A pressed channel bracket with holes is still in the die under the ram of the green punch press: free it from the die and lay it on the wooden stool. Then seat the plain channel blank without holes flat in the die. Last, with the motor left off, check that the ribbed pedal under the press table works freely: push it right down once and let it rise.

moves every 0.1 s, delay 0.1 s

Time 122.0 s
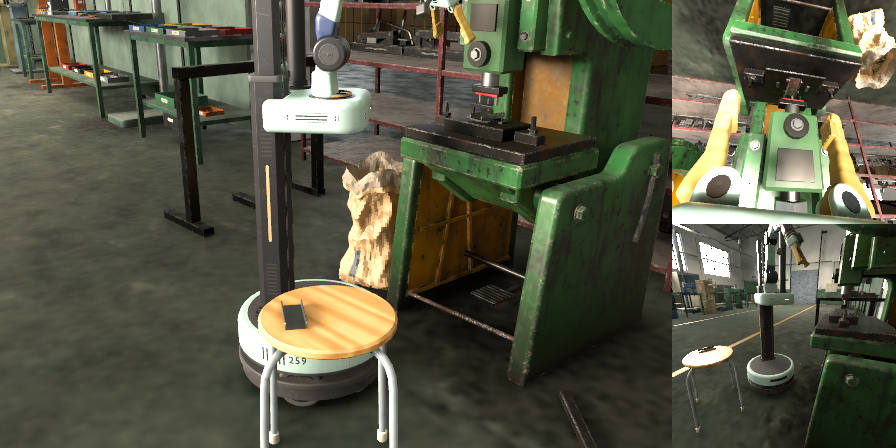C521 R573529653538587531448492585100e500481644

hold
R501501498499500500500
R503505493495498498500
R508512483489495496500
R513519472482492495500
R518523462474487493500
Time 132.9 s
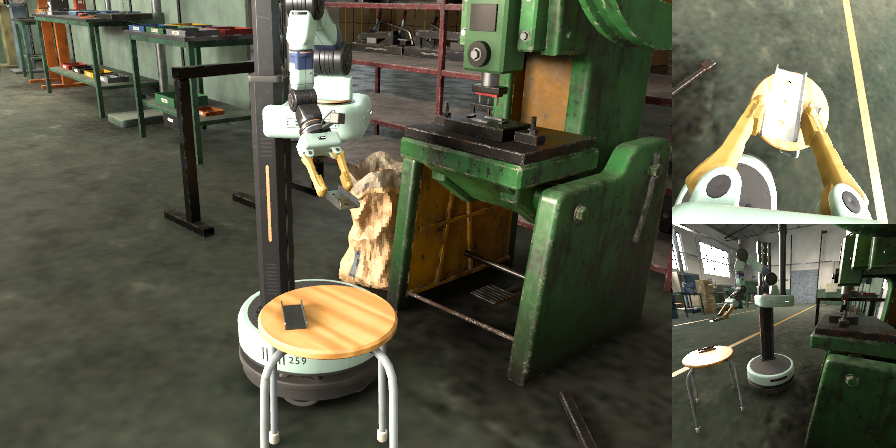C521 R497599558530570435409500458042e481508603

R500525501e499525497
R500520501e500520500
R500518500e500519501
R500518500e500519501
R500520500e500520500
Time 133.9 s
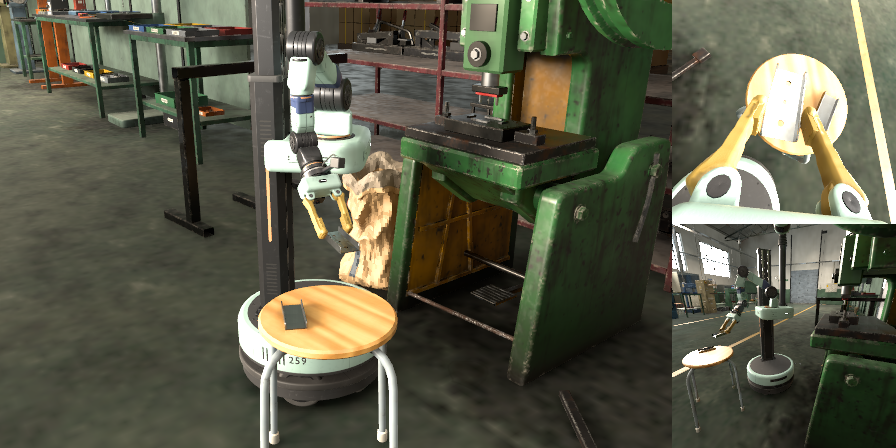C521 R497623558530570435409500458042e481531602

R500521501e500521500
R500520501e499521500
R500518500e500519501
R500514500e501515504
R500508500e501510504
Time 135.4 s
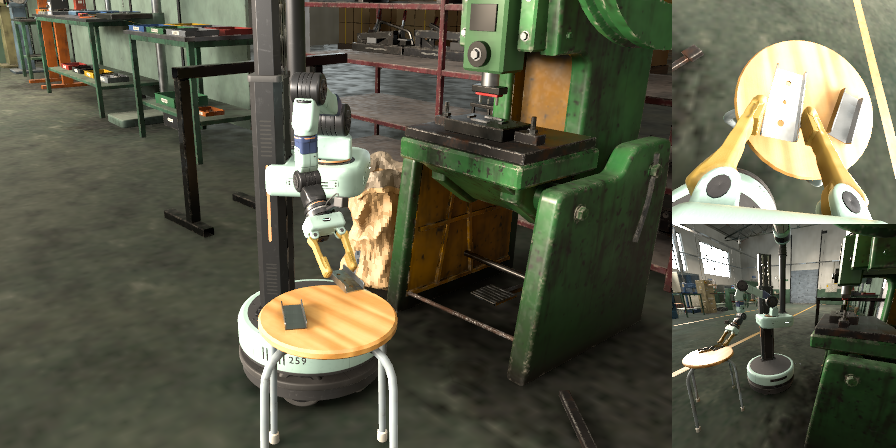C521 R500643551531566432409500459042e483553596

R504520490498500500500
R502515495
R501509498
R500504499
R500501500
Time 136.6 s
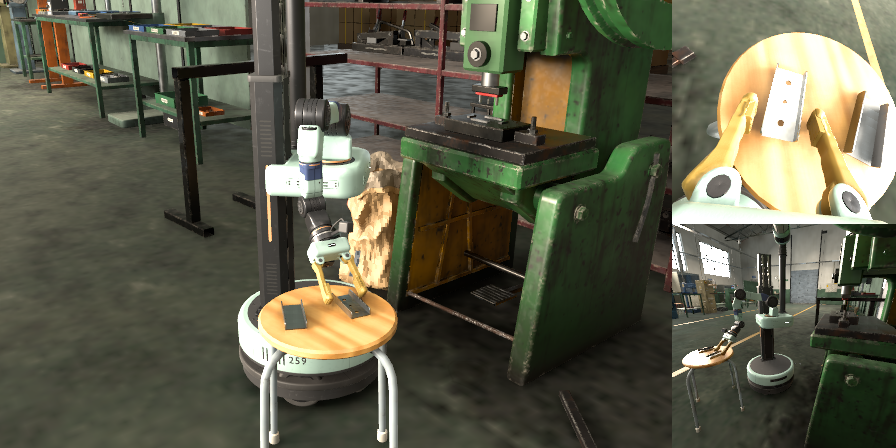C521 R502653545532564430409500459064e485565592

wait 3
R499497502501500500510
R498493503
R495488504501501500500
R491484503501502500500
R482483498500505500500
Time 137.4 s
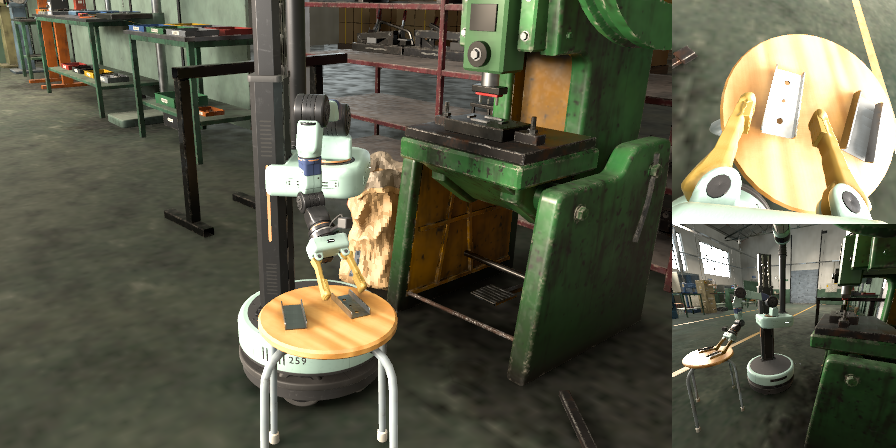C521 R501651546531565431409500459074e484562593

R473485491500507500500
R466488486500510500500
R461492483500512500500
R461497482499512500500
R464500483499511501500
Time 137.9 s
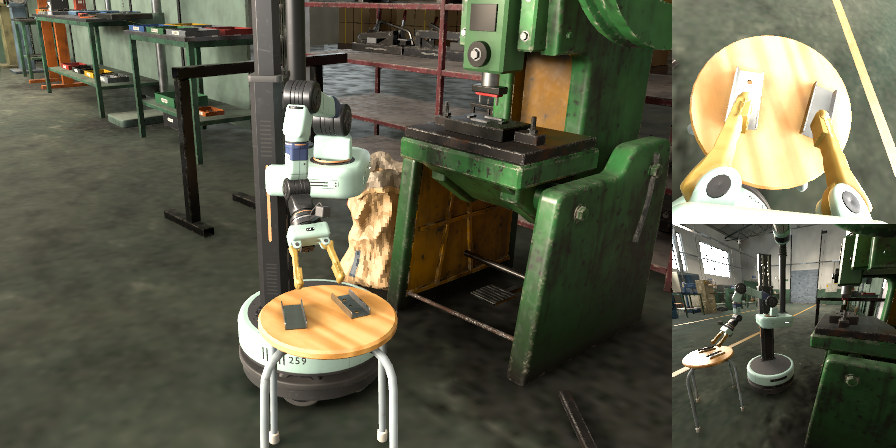C521 R486643542521565427404501473074e478556597

R472501487500509501500
R482502492500506500500
R491501496
hold
R499500500500501501500
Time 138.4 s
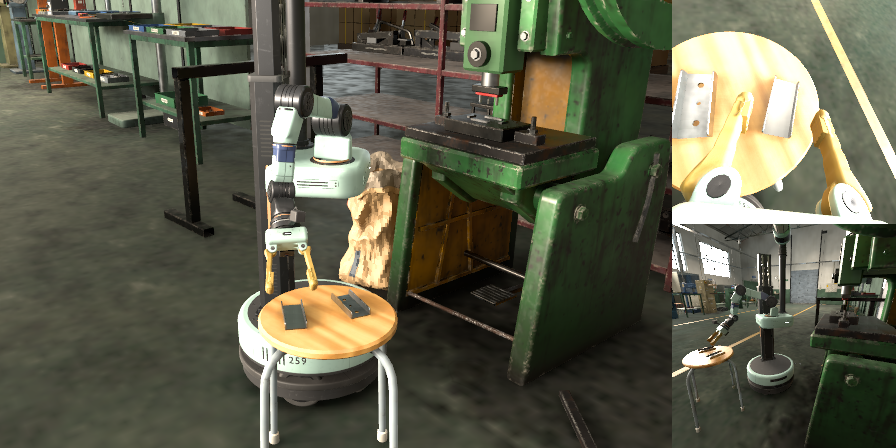C521 R474644536512565425401501485074e474558598

hold
hold
hold
R501504500
R501509500
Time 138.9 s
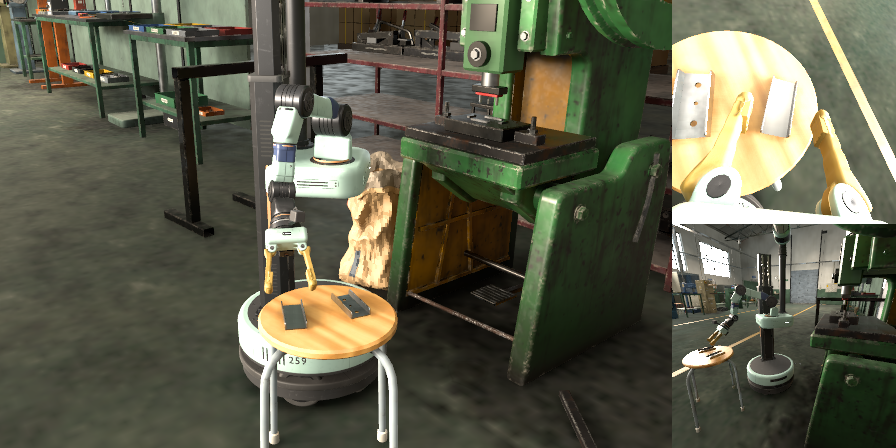C521 R473644536511565425401500486074e475558597

R500514500
R500516499
R500515498
R501512497
R501509498
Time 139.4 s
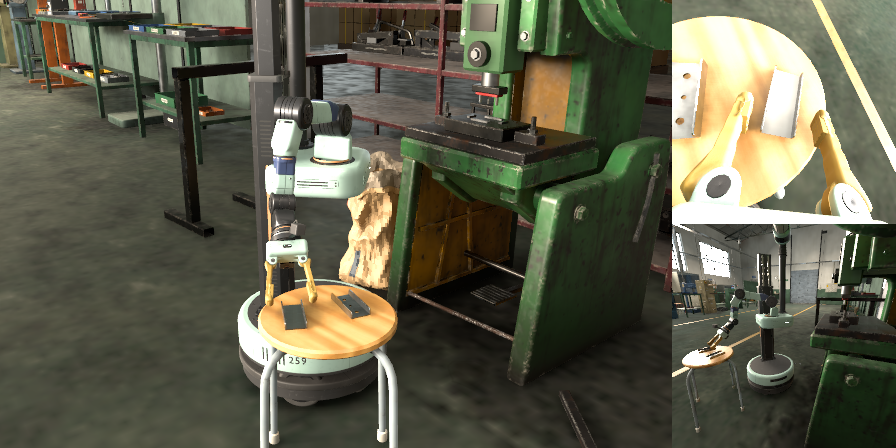C521 R474651536511565425401500486074e474564596

R500506499
R500502499
hold
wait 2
R500500500499500500460
R500500500499500500460
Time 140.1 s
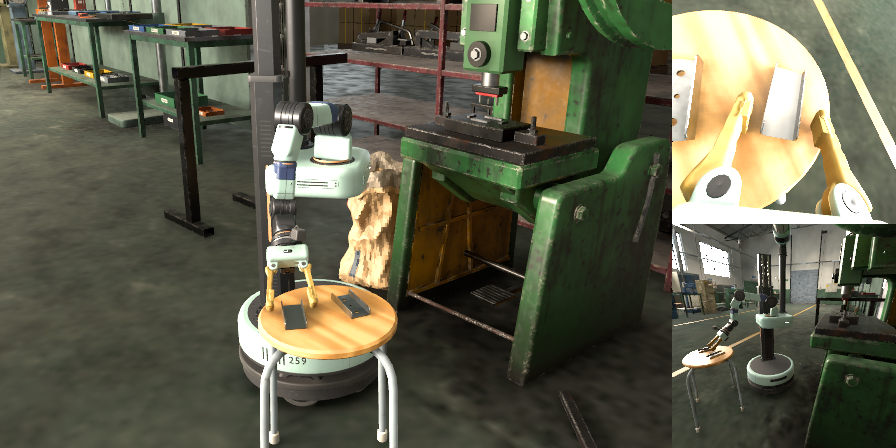C521 R474653535511565425401500486074e474567595

R500500500500500500460
R500500500500500500460
R500500500500500500460
R500500500500500500490
R500500500500500500490
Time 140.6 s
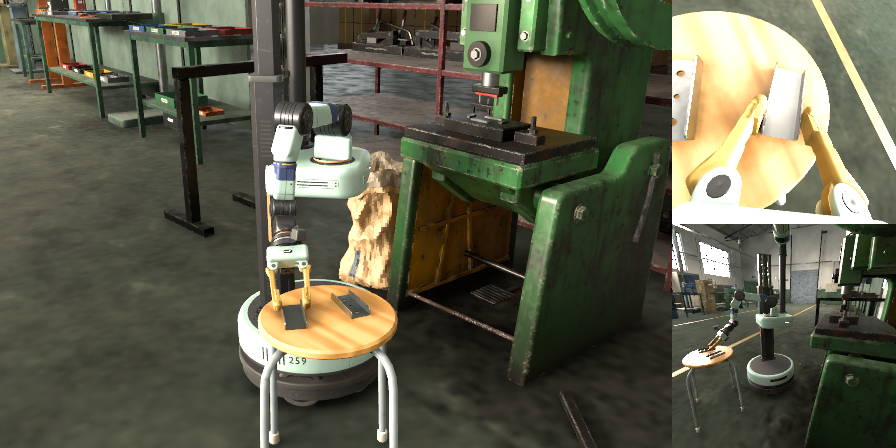C521 R474653535511564424401500486043e474567595

R500500500500500500490
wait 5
R500496500
R500491500
R502483500
R507477501
R517475504
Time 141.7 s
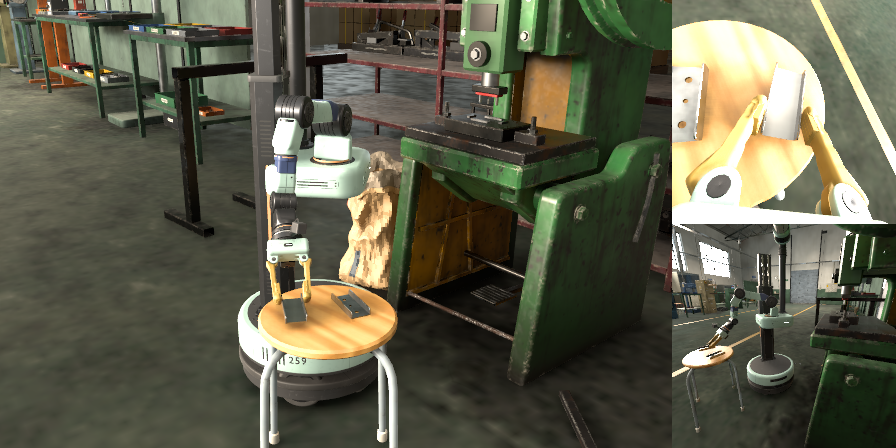C521 R474648535511564424401499486042e475564595

R529477508500500499500
R541480511
R549481515
R552482519500500500500
R551482521
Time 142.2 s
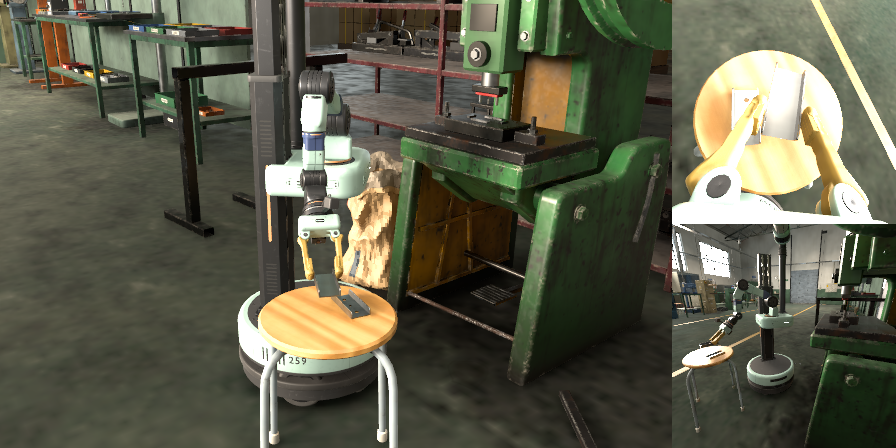C521 R493637541510565424401500487042e487550597

R550482523500500499500
R549481524499500499500
R548481526
R547481528
R546481530
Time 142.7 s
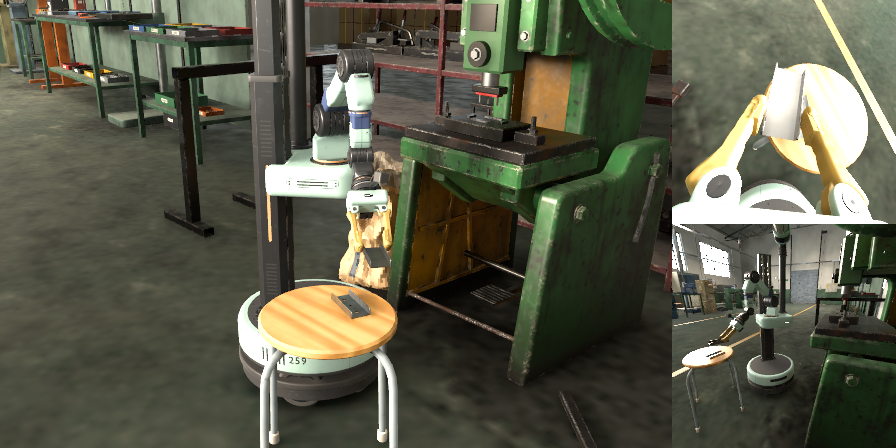C521 R519627553509564424401500488042e509540606

R545480531
R543480534501497500500
R542480536501496500500
R539481539500495499500
R537481541500494499500
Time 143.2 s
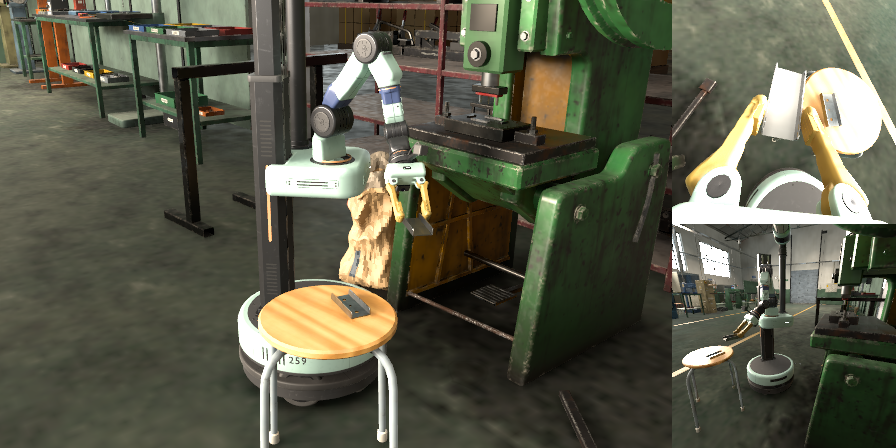C521 R542616571511565425401499485042e520532625

R534480544500492499500
R532480546500491500500
R528481547500489500500
R525481549500488500500
R522480550500487499500
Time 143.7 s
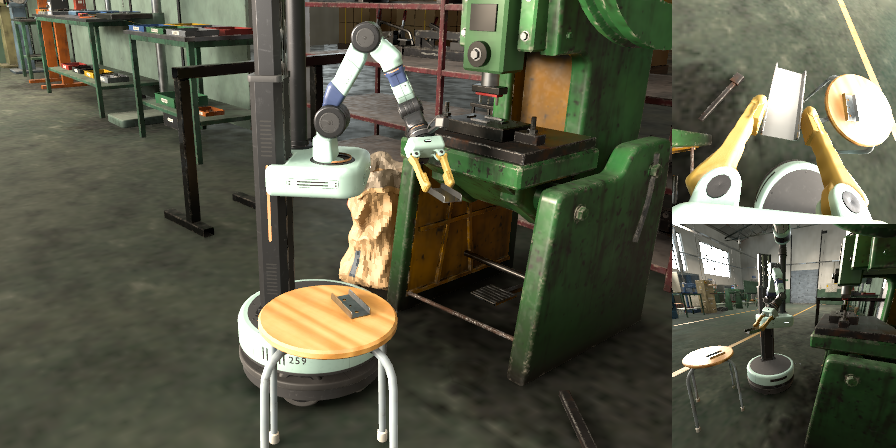C521 R558606595522564427404500470042e517527641

R520480551501485500500
R518480552501484500500
R516480553500483500500
R515479553500483500500
R515479553500482500500
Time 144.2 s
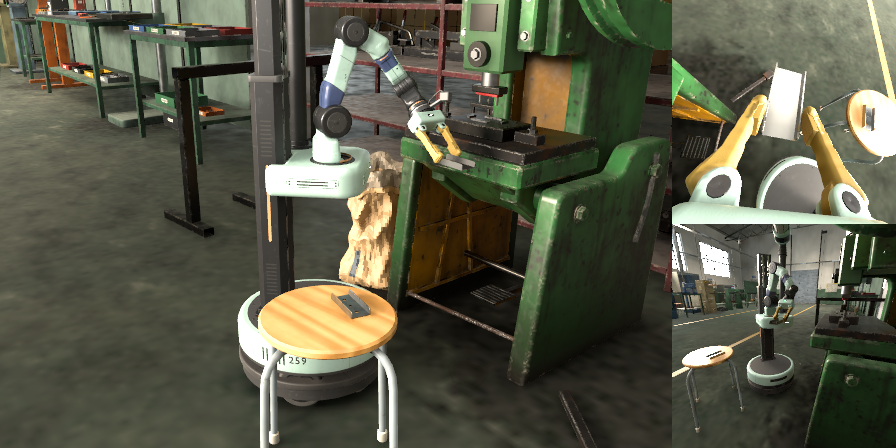C521 R568595622542564435416500446042e508524648

R515479554501482500500
R515479554501482500500
R514479554501482500500
R514479554500482500500
R513479555500483500500
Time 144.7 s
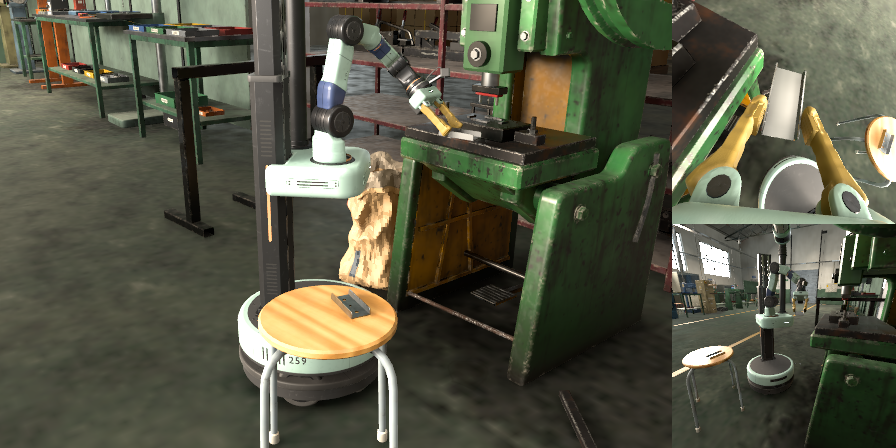C521 R575584650559565452437500422042e504523650

R511480555501483500500
R509482553501484500500
R507483549501486500500
R505487538501490500500
R503492525500493500500
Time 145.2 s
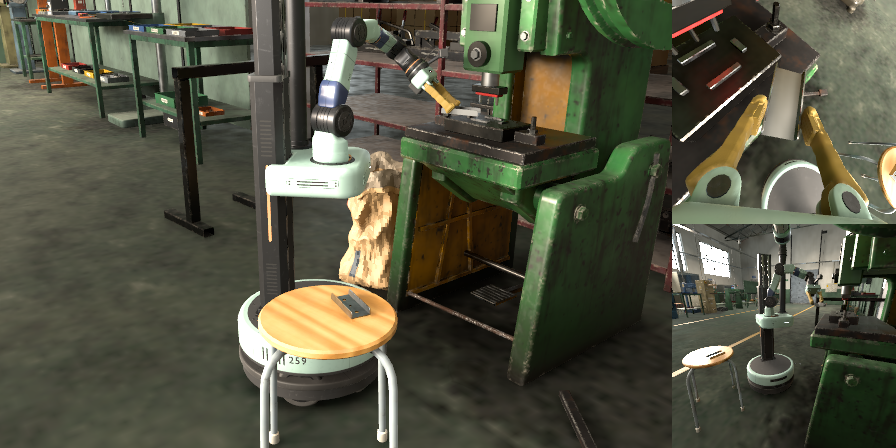C521 R580575677569566469459500409042e507525657

R501496512
hold
hold
hold
R505501503
R511504507500500499500
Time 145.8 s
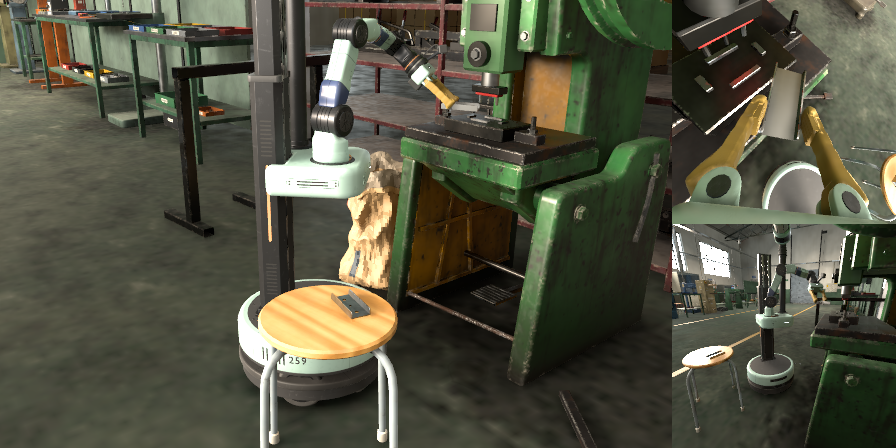C521 R581574682570566472463500407042e508526659

R520509512
R526512515500499499500
R528513516500499498500
R526512516
R523509514
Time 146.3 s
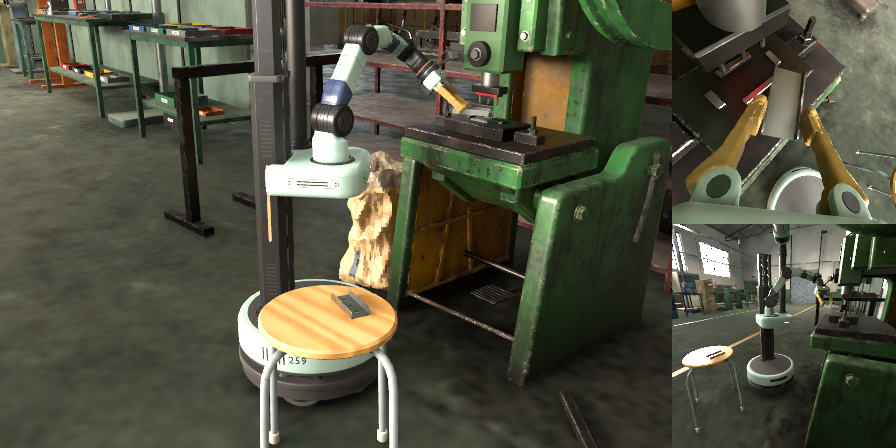C521 R591579688570565472463499407042e516531667

R519506511
R514505508
R509505505
R505503503
R502502501
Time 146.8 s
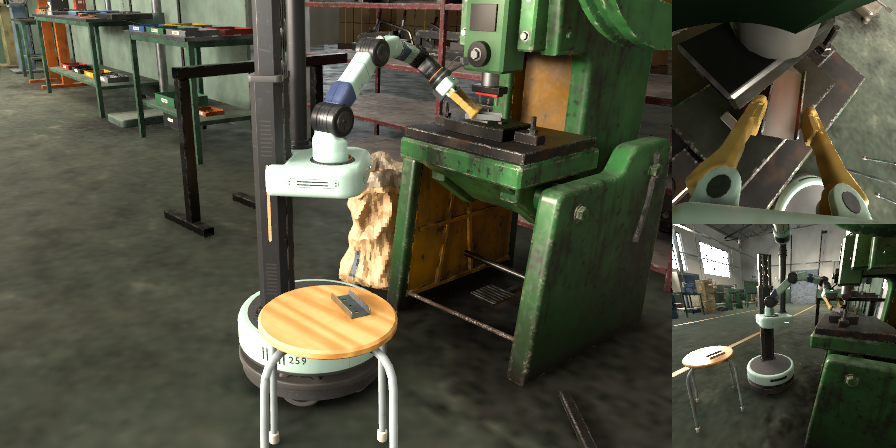C521 R600583693571564472464500407042e523539673

hold
hold
hold
R500500500500500501523
hold
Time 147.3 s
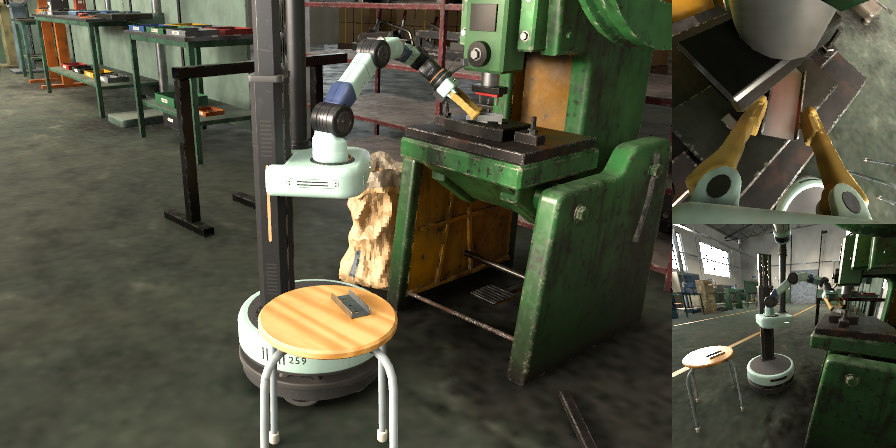C521 R601583693572564472464500407042e524539673

hold
hold
hold
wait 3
R500500502500499500500
R500500504500498500500
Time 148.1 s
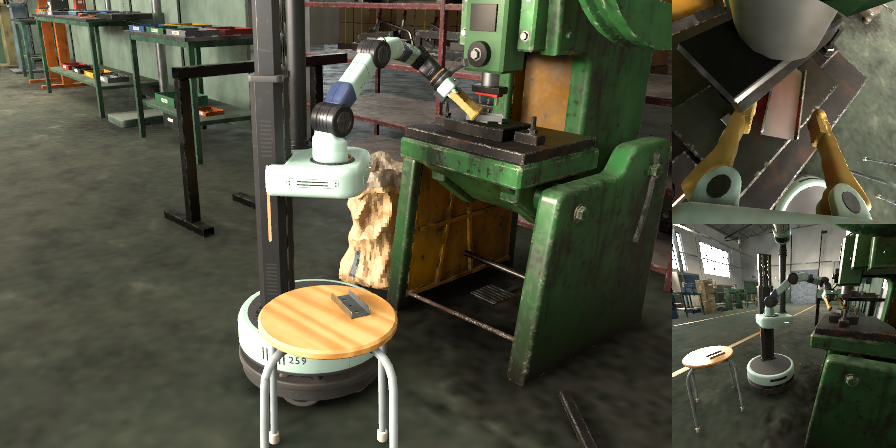C521 R601583693571565472464500407066e524539673

R500500507500496500500
R500500509500495500500
R500499509500494500500
R500500509500493500500
R501500509500493500500
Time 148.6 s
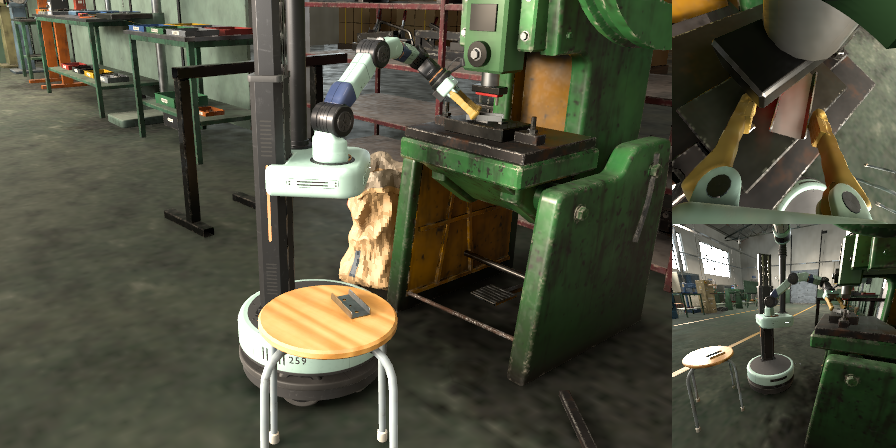C521 R601583697573564477471500404066e523539673

R501499509501493499500
R502499509501492500500
R502500509500492500500
R502500508500492500500
R502500508500492500500
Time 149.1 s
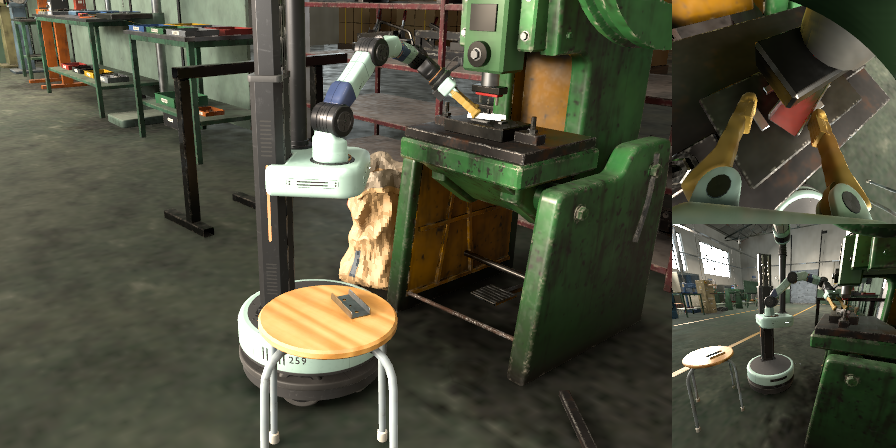C521 R602583702576564488484500401066e523538672

R502500507500493500500
R502500506500494500500
R502500504500495500500
R502500502500496500500
hold
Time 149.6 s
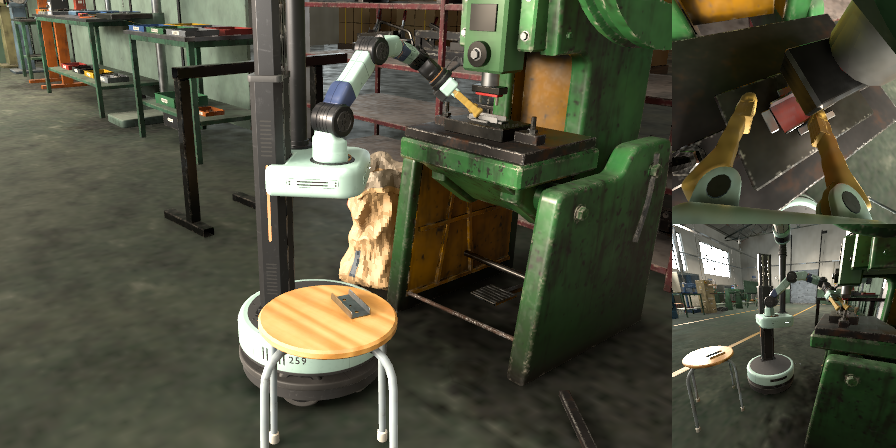C521 R603583705577564497496500400066e522537671

hold
R498499498
R494498495
R487496490
R481495484
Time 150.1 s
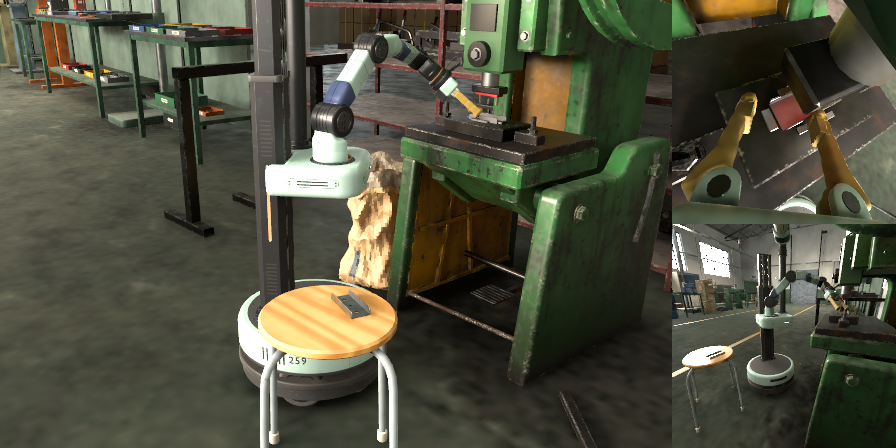C521 R602583704577564498498500400066e521536670

R475493475500502500500
R472491466500504499500
R472491457500506499500
R474493452499508499500
R477498449499511499500
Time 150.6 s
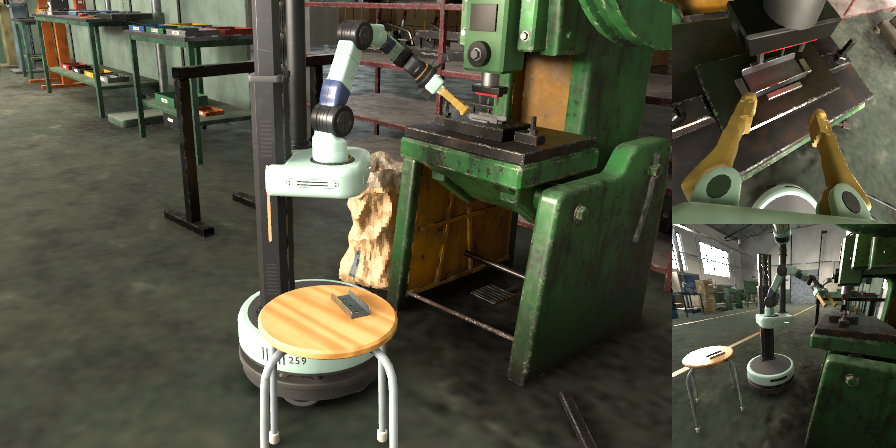C521 R589579690578563496494501400066e509526658

R479504448499513500500
R483513448499514500500
R487521449499515500500
R491529453500515501500
R495536458500515502500
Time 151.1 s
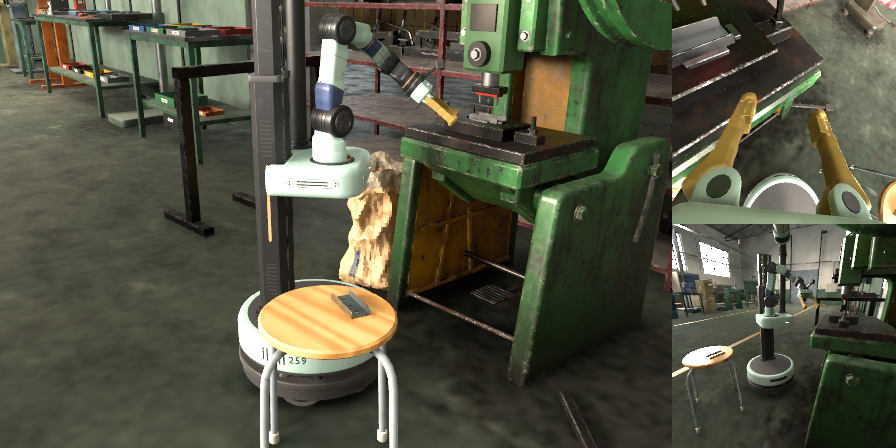C521 R578583664576561479473501404066e499522647

R499543464500514502500
R503548470500513502500
R505551477500510502500
R507552484500505502500
R508553492500499502500
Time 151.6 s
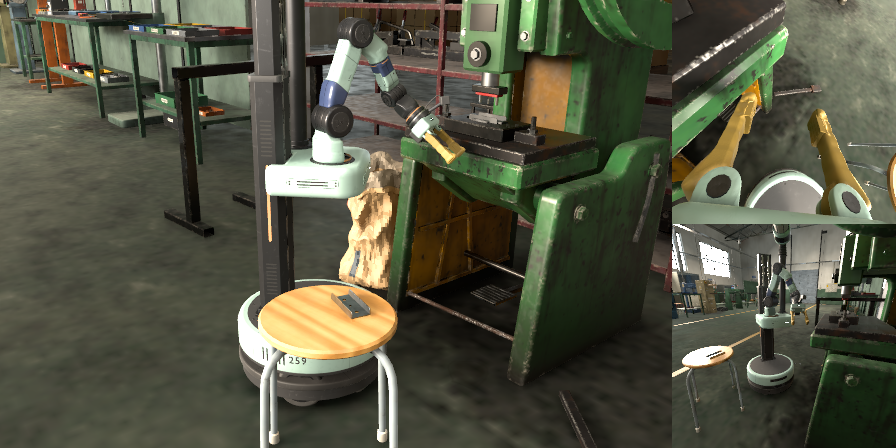C521 R578606646568564464453500412066e513526654

R509554499501494502500
R509551506501488502500
R509547511501484502500
R507541514502482502500
R506536516502481502500
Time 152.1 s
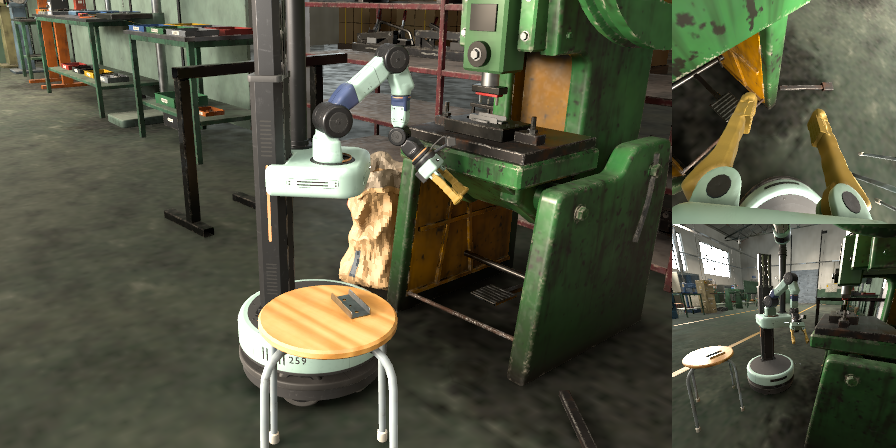C521 R583632646570566473465499406066e536543660

R505532516501480501500
R505529516501480501500
R504526515501481502500
R503523514501482502500
R502517510501487501500
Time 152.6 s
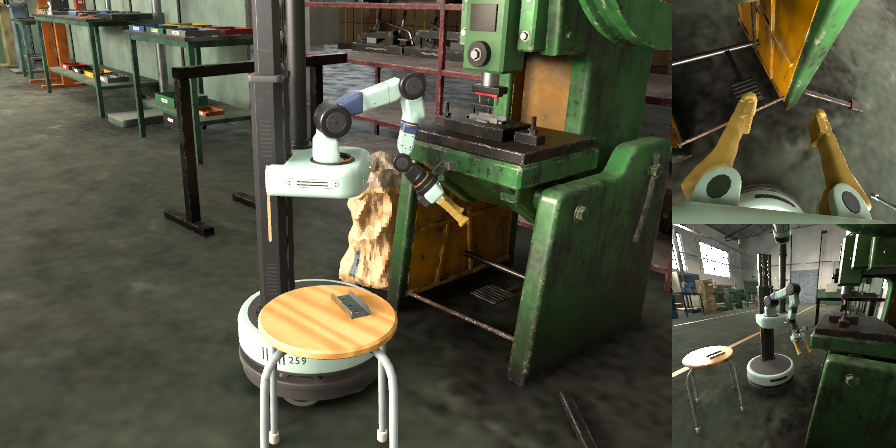C521 R586649654573568498498499400066e546558656

R501511506500491500500
R500505503
R500502501
hold
R500500500
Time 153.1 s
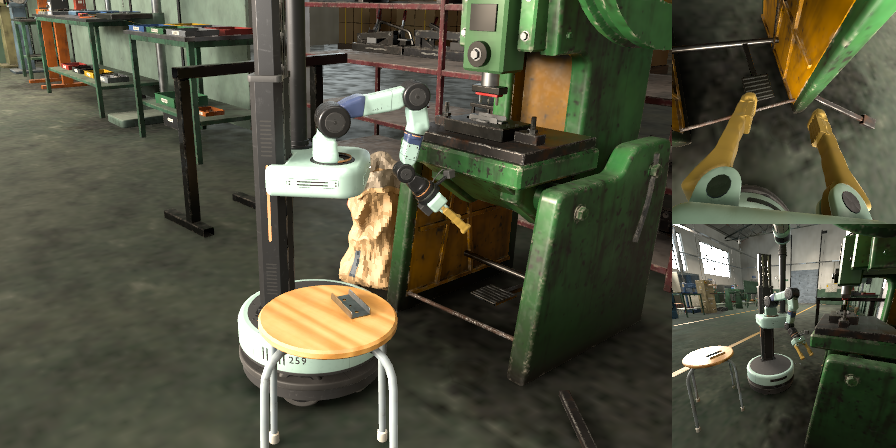C521 R587654657573568509512500401066e549563653

hold
R500501500
R500505500e500505499
R500510500e500510499
R500516500e500515499
R500521500e500520499
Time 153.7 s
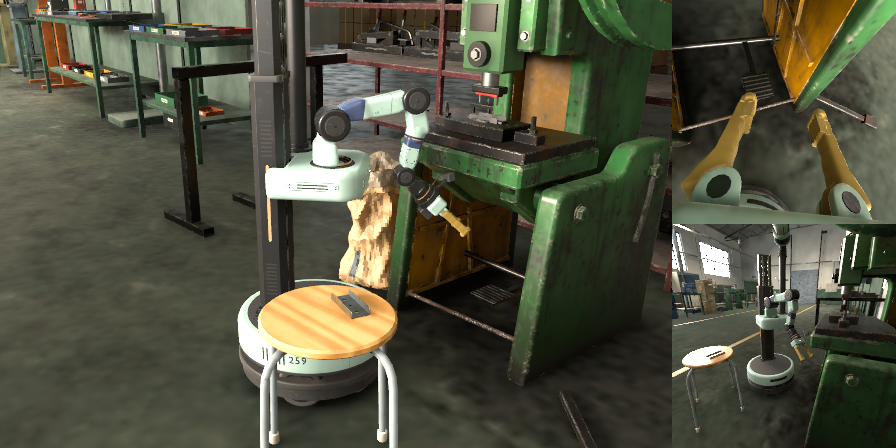C521 R587658657573568509512500401066e549566653

R500525500e501525499
R500526500e501526500
R500524500e501525500
R500521500e500521499
R500520500e500519499
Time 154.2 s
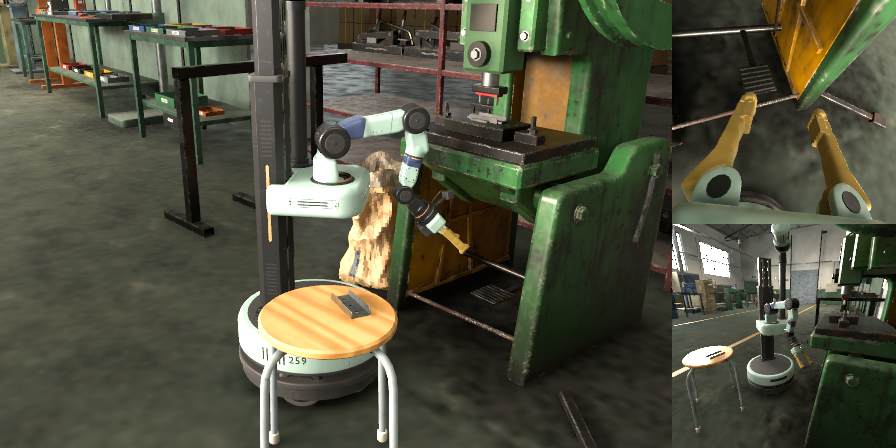C521 R587671657573568509512500401066e549579653

R500521500e500520499
R500522500e500522499
R500522500e500522499
R500522500e500522499
R500522500e500522499
